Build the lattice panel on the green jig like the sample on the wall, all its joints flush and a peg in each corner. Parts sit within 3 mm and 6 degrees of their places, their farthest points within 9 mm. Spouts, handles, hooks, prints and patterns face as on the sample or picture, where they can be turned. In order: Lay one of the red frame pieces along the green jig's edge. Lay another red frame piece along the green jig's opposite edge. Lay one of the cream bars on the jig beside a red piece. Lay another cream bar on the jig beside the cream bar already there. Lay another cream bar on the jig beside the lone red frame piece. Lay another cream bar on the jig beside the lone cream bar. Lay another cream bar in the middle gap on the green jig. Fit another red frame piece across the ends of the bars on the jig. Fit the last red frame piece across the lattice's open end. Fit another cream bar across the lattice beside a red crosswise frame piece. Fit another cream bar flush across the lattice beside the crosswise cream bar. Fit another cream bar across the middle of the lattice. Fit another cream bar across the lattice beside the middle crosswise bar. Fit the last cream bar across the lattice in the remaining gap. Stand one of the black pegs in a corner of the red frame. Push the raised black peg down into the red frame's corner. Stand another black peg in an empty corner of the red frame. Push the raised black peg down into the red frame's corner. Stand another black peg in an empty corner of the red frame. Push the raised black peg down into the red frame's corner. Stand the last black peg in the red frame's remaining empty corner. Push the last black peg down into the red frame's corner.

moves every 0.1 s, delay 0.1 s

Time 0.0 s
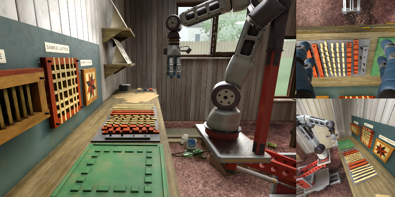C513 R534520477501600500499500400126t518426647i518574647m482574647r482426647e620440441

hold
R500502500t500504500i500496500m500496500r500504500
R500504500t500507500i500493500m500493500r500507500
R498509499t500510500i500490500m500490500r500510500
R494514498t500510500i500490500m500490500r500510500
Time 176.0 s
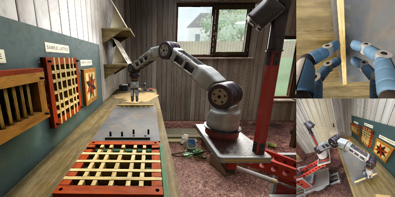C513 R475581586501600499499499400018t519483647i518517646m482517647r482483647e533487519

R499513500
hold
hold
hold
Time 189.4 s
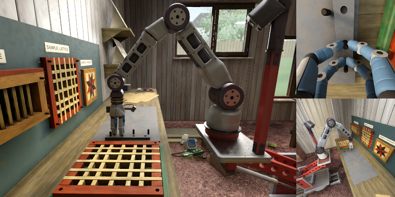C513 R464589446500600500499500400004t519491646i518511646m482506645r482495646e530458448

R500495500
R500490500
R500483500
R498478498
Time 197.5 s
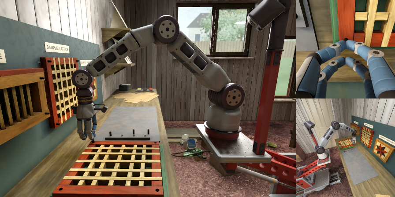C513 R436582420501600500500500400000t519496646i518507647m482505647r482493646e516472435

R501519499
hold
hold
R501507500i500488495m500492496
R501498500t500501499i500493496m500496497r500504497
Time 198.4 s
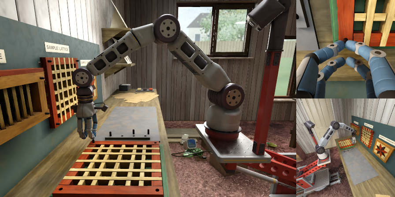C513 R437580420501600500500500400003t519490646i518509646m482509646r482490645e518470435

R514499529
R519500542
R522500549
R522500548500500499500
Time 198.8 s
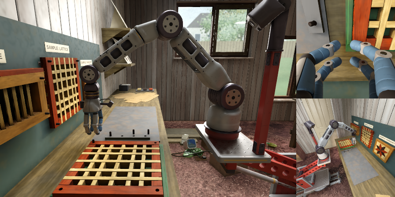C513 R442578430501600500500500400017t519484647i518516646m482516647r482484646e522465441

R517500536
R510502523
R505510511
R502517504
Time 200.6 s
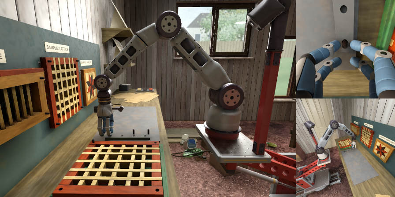C513 R449589446501600500499500400017t519484647i518517646m482516647r482484647e522465448

Rm500495500
Rt500506500i500496500m500495500r500505500
Rt500506500i500495500m500495500r500505500
Rt500501500i500500501m500495500r500505500
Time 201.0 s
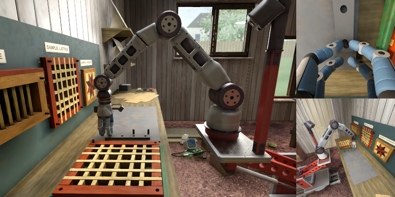C513 R449589446501600500499500400008t519490647i518513647m482511647r482489647e522465448

Ri500500499m500495500r500505500
Rt500504498i500496498m500498499r500502499
Rt500508497i500491497m500494497r500506497
Rt500511495i500486495m500490494r500510494
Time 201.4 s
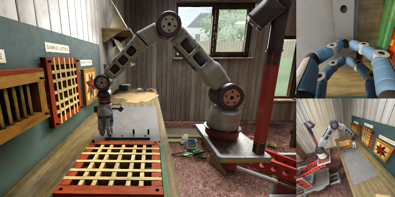C513 R449589446501600500499500400007t519491647i518513647m482507647r482493647e522465448

Rt500511495i500484494m500488494r500512494
Rr500511495
hold
R500499500
R500498500
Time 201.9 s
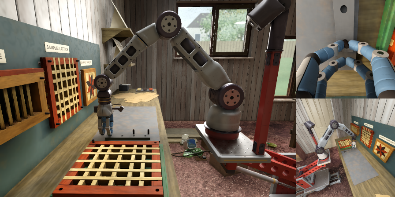C513 R449589446501600500499500400005t519492647i518512647m482506645r482494645e522465448

R500495500
R500491500
R500483500
R500477499
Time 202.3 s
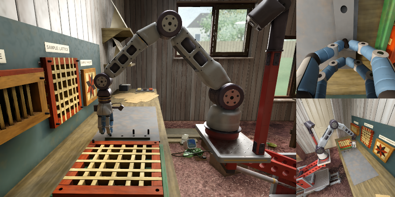C513 R449587446500600500499500400005t519492647i518512647m482506645r482494645e523464448

R499473494
R499474487
R497480475
R495487463
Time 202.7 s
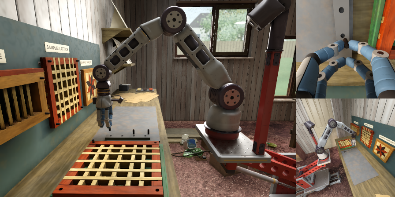C513 R449577443500600500499500400005t519492647i518512647m482506645r482494645e527460447

R493494451
R492498445
R492500443
R492500443
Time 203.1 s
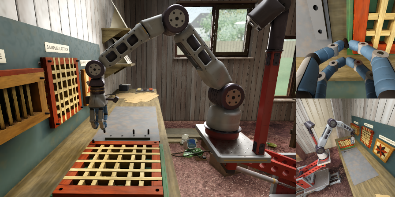C513 R446573425501600500499500400005t519492647i518512647m482506645r482494645e526462439

R492500442
R492500442
R491500442499499499500
R491500443
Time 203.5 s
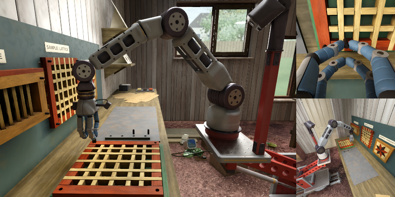C513 R443573402501600501499501400005t519492647i518512647m482506645r482494645e523467427

R492501443499500500500
R493500442
R492500442
R491500443
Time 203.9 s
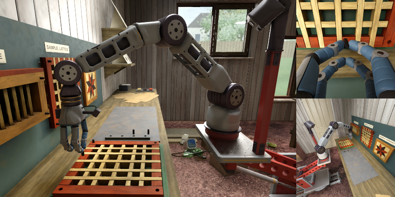C513 R439573379501600500499500400005t519492647i518512647m482506645r482494645e519476415

R492500449
R494501456
R496506468
R497511479
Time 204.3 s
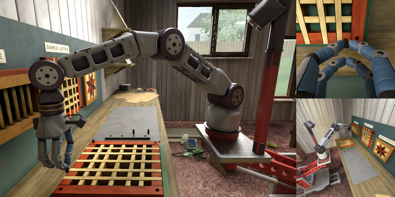C513 R436573358501600500499500400005t519492647i518512647m482506645r482494645e515490404

R498514491
R500514497
R500509500
hold
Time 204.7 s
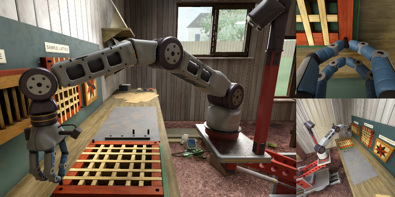C513 R435578352501600500499500400005t519492647i518512647m482506645r482494645e514496400

hold
R500500501
R500501501
R498502500
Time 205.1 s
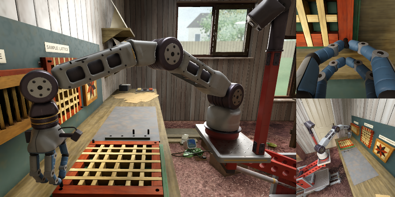C513 R435579352501600500499500400005t519492647i518512647m482506645r482494645e514496400

R497504500
R498505500
R499505500
R500504500
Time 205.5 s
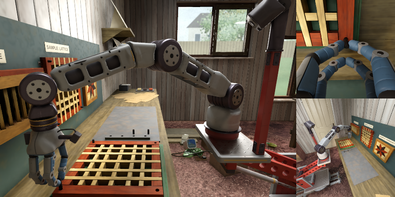C513 R434581352501600500499500400005t519492647i518512647m482506645r482494645e513497400

R500504500
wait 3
Rt500505498i500492497m500495498r500505498
R500501500t500499500i500499500m500499500r500501500
Ri500501500m500501500r500499500
hold
Rt500499500i500501500m500501500r500499500
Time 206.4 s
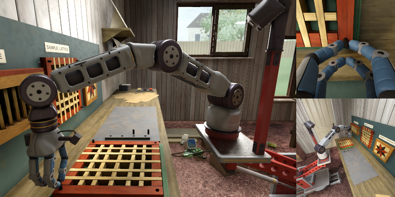C513 R434582352501600500499500400007t519490647i518513647m482507646r482493646e513498400

Rm500501500
Rt500495500i500505500m500505500r500495500
Rt500494499m500507500r500493500
hold
Rt500498500i500500499m500504501r500496501
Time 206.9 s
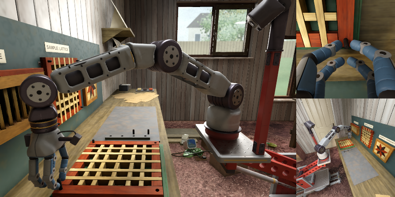C513 R434582352501600500499500400013t519487647i518516647m482510646r482490646e513498400

Rm500503501r500497501
Ri500498500
R500499500i500498500m500501500
hold
R500498500
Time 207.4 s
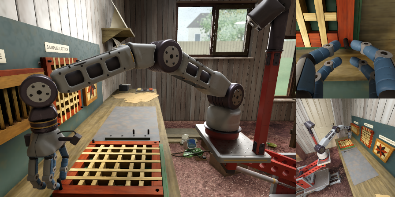C513 R434582352501600500499500400017t519484647i518517647m482516647r482484647e513498400

R500496500
R500492500
R500488500
R500488500
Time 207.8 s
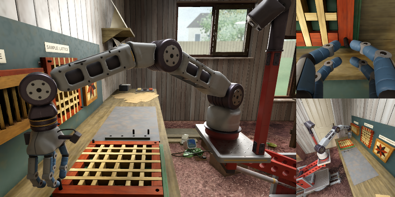C513 R434580352501600500499500400016t519484647i518516646m482516647r482484647e513497400

R500491500
hold
R500499500
hold
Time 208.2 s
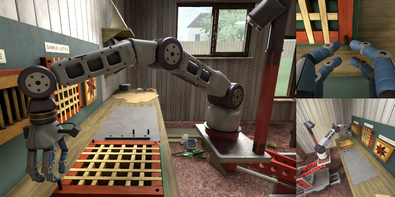C513 R434577352501600500499500400016t519484647i518516646m482516647r482484647e513496400

hold
R501500498t500504500i500497500m500496500r500504500
R501500497t500505500i500495500m500495500r500505500
R501500497501500500500t500505500m500495500r500506500
R500501499t500505500i500495500m500495500r500506500
